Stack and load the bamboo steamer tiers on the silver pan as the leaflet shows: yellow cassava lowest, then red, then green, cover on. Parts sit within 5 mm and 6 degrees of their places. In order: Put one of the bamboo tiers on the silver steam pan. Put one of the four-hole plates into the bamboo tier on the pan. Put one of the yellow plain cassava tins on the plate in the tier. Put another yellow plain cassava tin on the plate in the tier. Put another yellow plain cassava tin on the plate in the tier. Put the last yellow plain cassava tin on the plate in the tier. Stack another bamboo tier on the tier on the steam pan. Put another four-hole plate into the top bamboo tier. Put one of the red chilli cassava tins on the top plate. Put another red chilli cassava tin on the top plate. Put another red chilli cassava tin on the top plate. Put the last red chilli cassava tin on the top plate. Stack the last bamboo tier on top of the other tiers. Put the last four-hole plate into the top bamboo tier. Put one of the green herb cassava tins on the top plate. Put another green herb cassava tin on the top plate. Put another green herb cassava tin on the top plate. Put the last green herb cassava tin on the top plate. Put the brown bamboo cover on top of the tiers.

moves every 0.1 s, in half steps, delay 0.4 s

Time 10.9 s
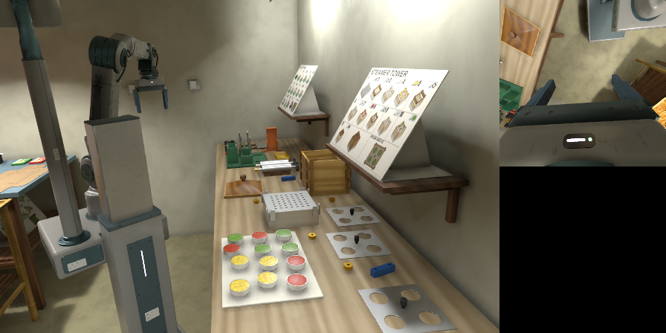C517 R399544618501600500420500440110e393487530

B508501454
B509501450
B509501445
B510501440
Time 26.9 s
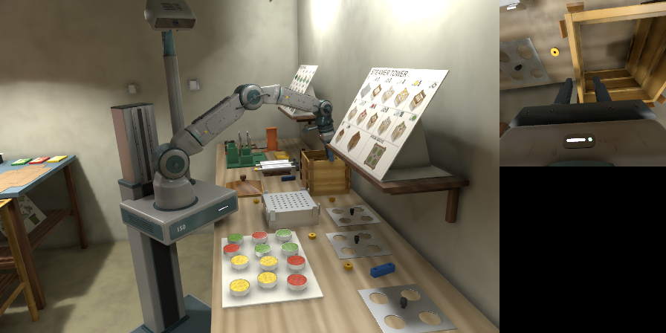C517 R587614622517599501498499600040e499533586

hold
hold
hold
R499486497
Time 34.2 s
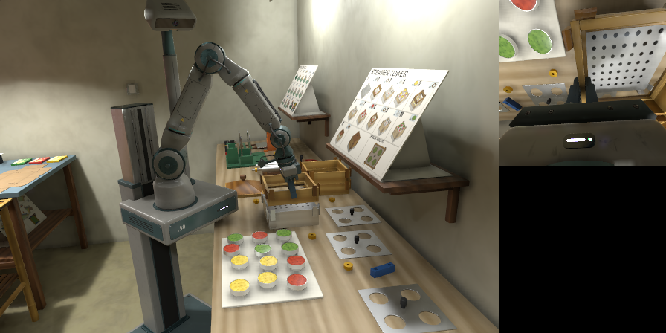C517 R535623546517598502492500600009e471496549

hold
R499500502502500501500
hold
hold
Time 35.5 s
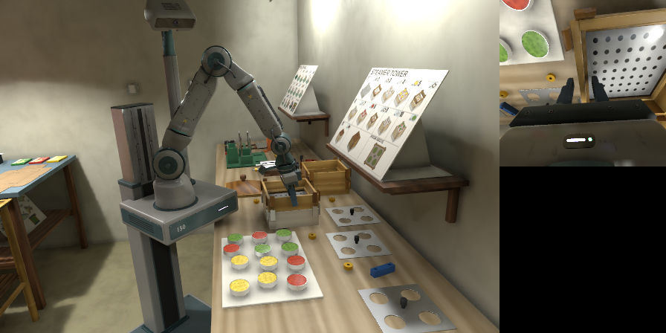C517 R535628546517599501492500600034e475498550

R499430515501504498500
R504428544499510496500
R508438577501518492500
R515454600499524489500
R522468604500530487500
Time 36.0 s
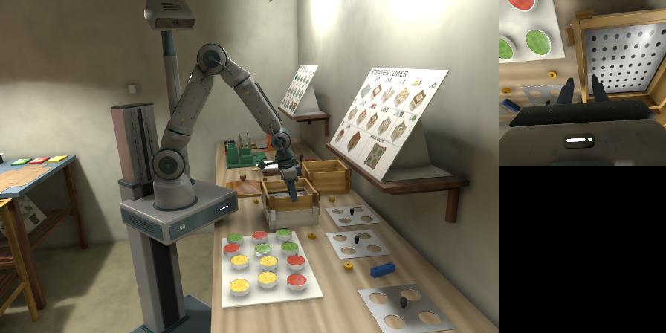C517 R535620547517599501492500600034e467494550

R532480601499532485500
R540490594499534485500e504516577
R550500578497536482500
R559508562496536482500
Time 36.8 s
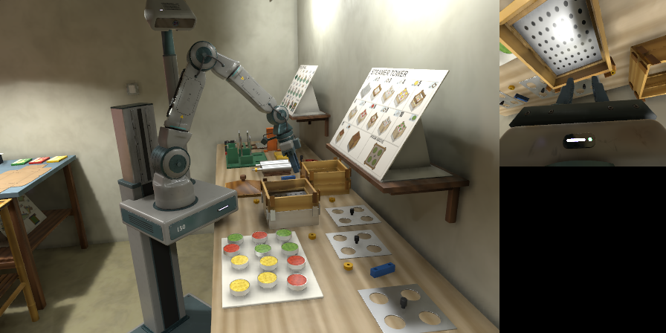C517 R546607580533594489530500595034e462496576

R592546470492532485500
R592552457492530487500
R587560449493526489500
R578568450492522491500
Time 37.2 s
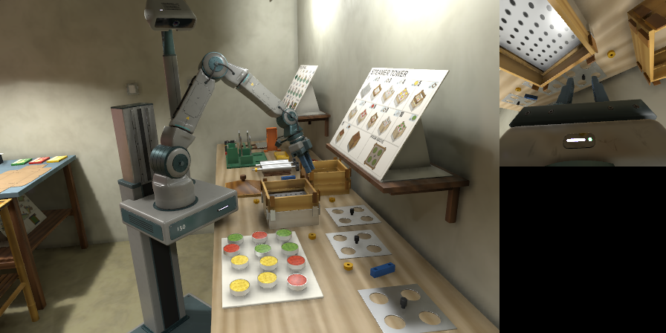C517 R562612583538589476553501585034e472509591

R561570455494516494500
R544568464496512494500
R527554477
R513538485
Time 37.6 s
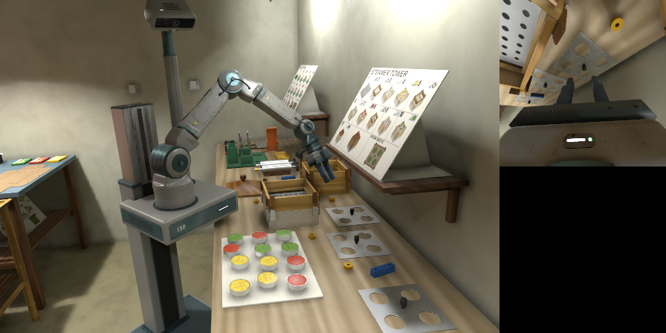C517 R581623575539584463569500572034e486527598

R504520493
hold
hold
hold
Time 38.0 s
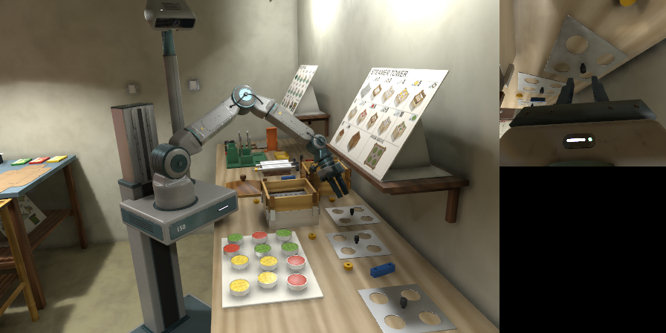C517 R589635569538582458574500567034e494538599

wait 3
R507504492500500500516
R516508484
R526520473500502500500
R532530468
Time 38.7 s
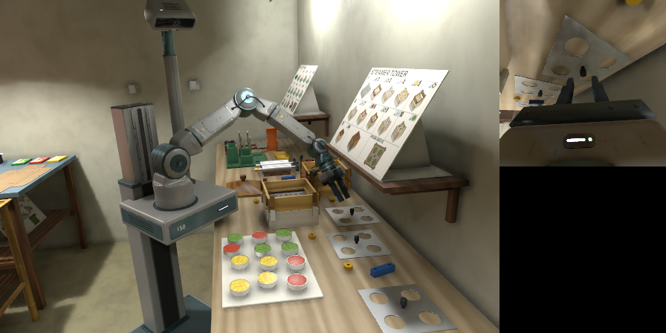C517 R589637568539582458574500567034e494538599

R526542473
R513546485
R503538497
R500524500
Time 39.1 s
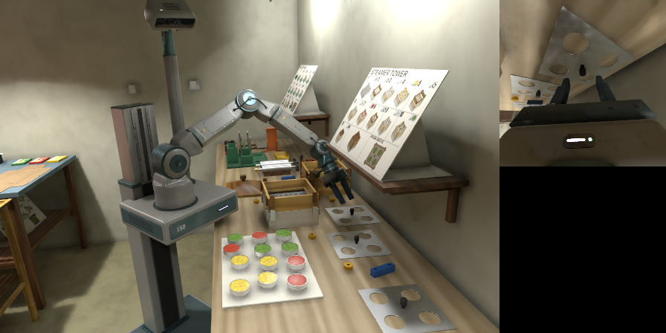C517 R593640565538582458574500567050e499543596

R498512499
R498504499
hold
hold
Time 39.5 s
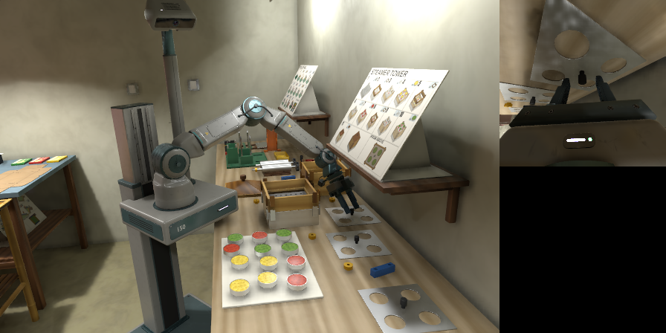C517 R596648562538582458574500567050e502549595

R500500500500500500460
R500500500500500500460
R500500500500500500460
R500498500500500500485
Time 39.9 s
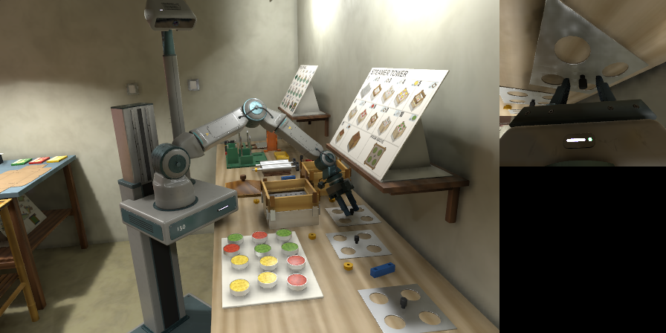C517 R595649562538582458574500567050e502549596

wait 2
Re503494491
Re506488481
R501488498
R498474499
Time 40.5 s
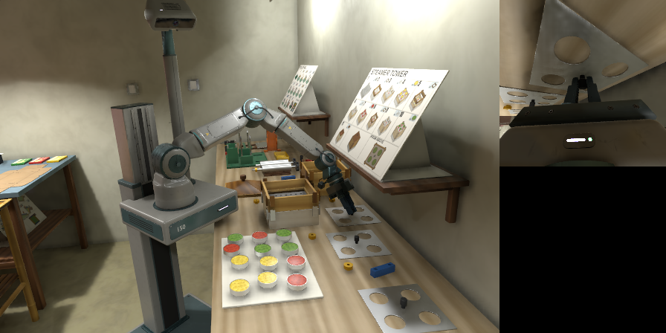C517 R595649562538582458574500567015e502549596

R497448501
R498422506
R495406522
R489402540
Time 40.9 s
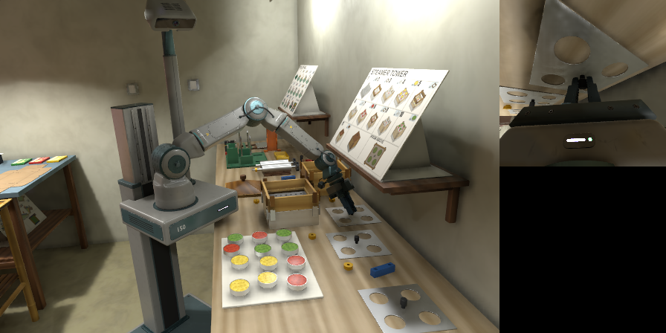C517 R596648562538582458574500567015e502546593

R482408559
R478418573
R472430583
R470440591
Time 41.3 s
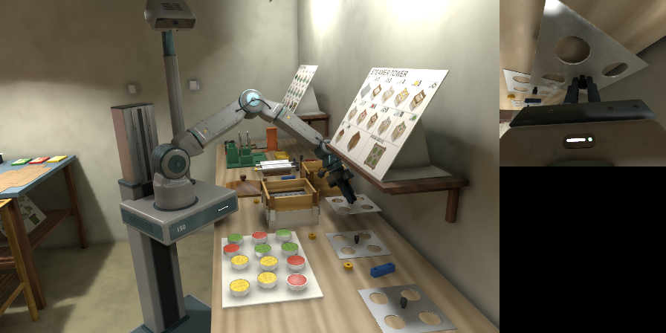C517 R595632565538582458574500567015e497535593

R465446594
R459452592
R453452590
R446456587
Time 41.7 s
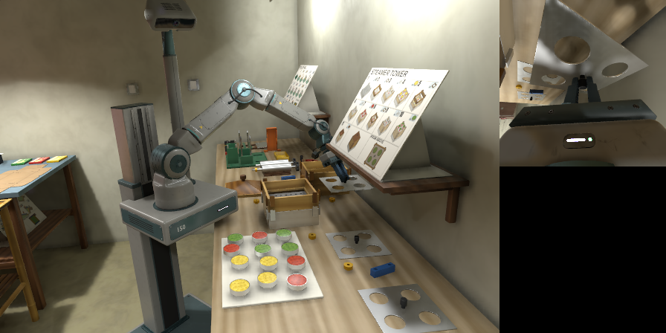C517 R590616580538582458574500567015e488528598

R432458577
R417462559
R405468525
R401478488
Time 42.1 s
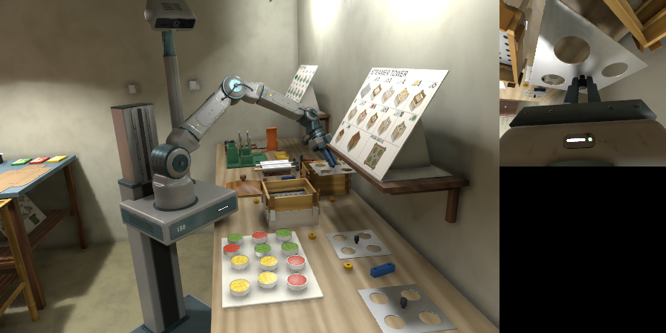C517 R582606599538582458574500567015e479525604

R406488452
R416496430
R427502417
R434506408
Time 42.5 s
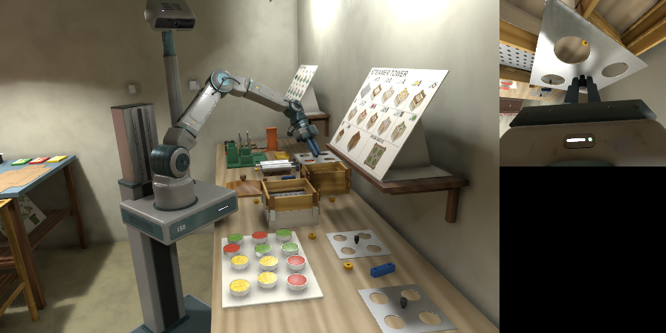C517 R565600609539582458574499567015e464514605

R439512404
R444518401e479462449
R451526406e490470454
R456534410e495482471
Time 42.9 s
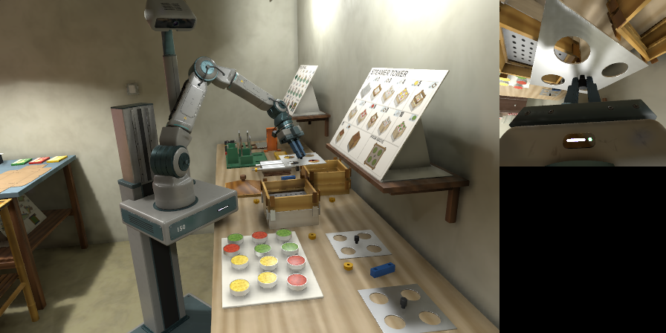C517 R548599594539582458574499567015e452503597

R467546434e504502499
R480556464e515518524
R494550485
R497536495
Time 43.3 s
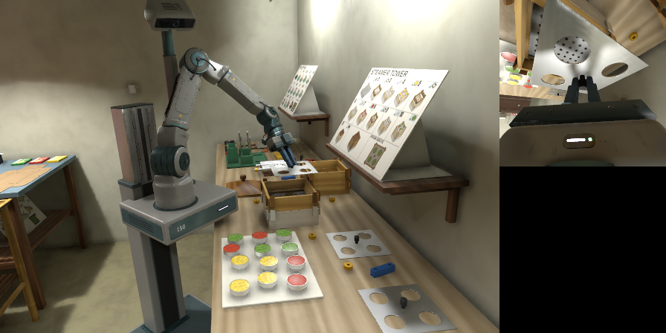C517 R537604575538582458574499567015e449497589

R498518499500500500500
hold
R500500500
hold
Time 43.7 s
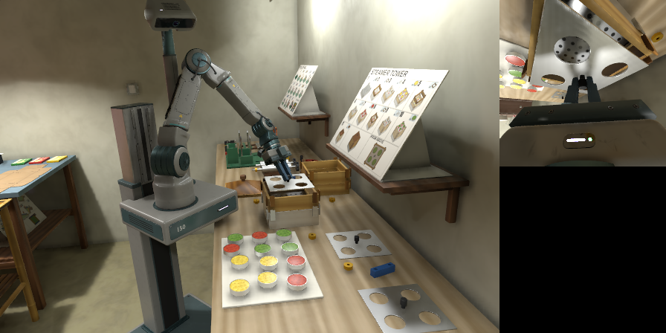C517 R534614568538582458574500567015e452501594

hold
hold
hold
R500502500
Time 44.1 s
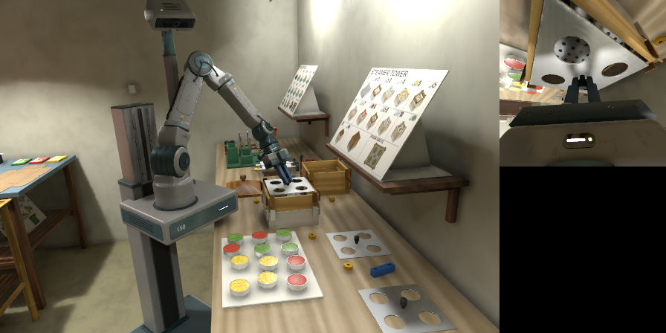C517 R533616568538582458574500567015e453501595

R503506499
R503516499
R500526500
R500538500
R500542500
R500536500
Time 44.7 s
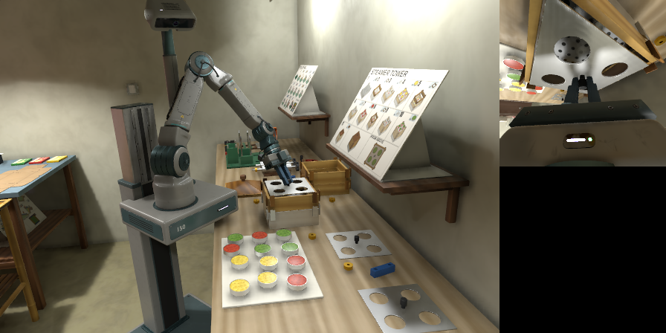C517 R534617568538582458574500567015e454502596

R498524499
R498512499
hold
hold
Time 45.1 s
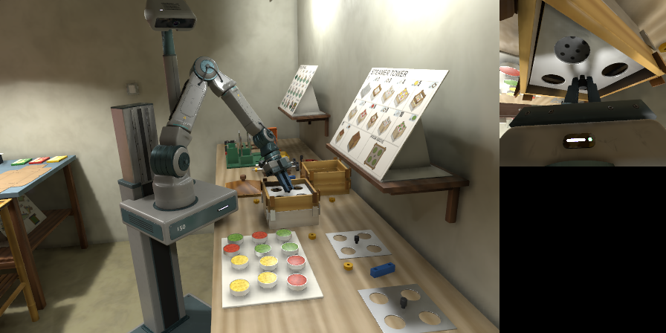C517 R534625568538582458574500567015e457508602

R500502500500500500540
R500502500500500500540
R501502498500500500528
hold
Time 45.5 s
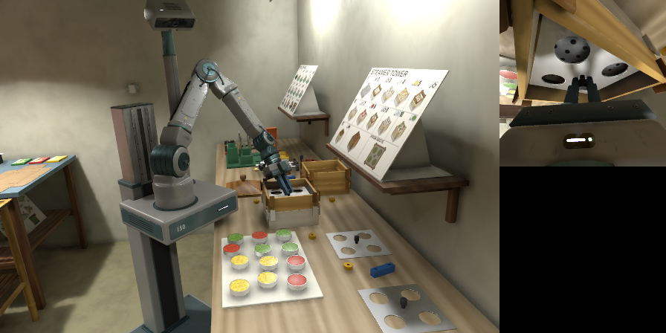C517 R534627568538582458574500567015e458509603

hold
hold
hold
hold
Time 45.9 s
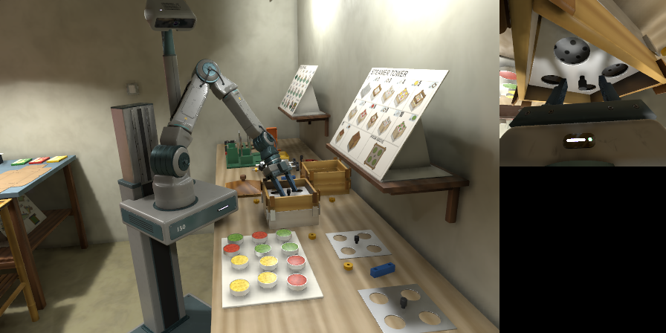C517 R534627567538582458574500567060e458509603

R500482500
R500464500
R501440498
R504428489500498500500
R521428463501490503500
R537438432503482503500
R547456408504478506500
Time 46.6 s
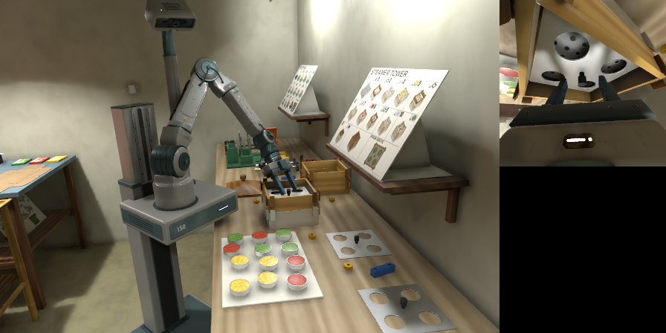C517 R534622567538582458574500567060e455505598

R546470399504476506500
R541480396504474506500
R535486394504472506500
R527490399504472506500e522490408
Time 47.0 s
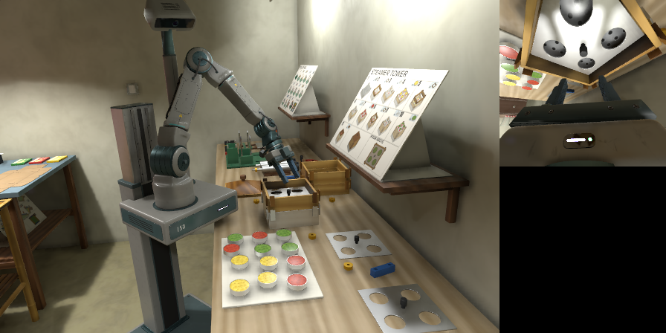C517 R539609558540583462568500573060e455495581

R518494407504474506500e517494417
R511498415504476506500e512498420
R504500413502476507500e509498417
R498504411502474507500e507502416
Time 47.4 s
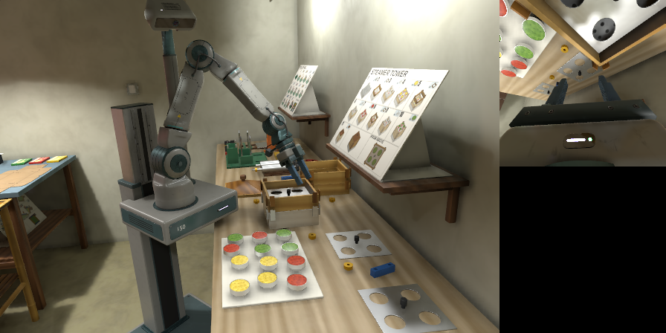C517 R546605537542586473554500584060e460492561

R491506406502472507500e503504417
R484510402502470507500e499508415
R473514398501468509500e494510411
R463516395501468509500e490512410
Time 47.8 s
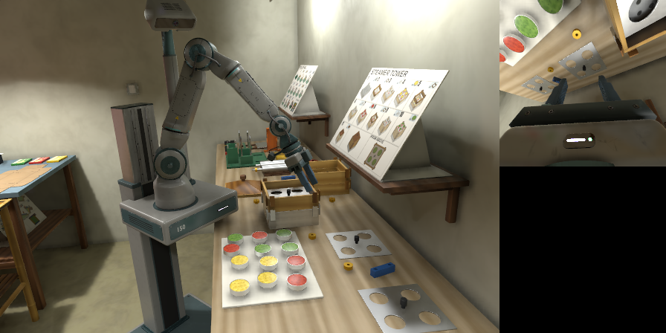C517 R548605520542589482538500592060e462491545

R450520397501468509500e484514415
R442524401501468509500
R434528406501470509500
R429532409499470508500
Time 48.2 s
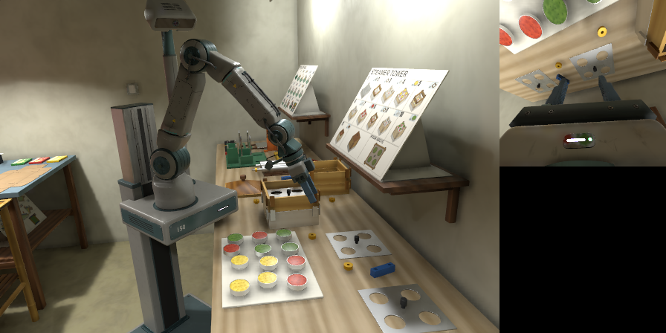C517 R544607500540591492518501598060e461493527

R422538417497472509500
R420542423497474508500
R420548429497476508500
R419554433497476508500
